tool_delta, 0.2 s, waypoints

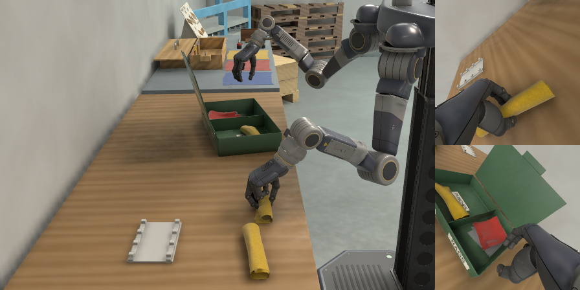R 95 539 2019, -5 100 -4, -82 -7 -57, 39, tips 15 20 124, 23 74 125, 6 74 125, -10 40 66, -21 39 59. L 101 686 1228, 0 100 0, 100 0 3, 17, tips 14 -27 124, 24 -59 126, 5 -60 125, -10 -43 56, -22 -42 51. Base. Camera 1542, -1 38 92, 100 4 0

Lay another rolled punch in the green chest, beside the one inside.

R500500500500500500499t500500500l500500500 L500500498500500500485t504466486i497517493m500517491r500500500l501501501 B500500500
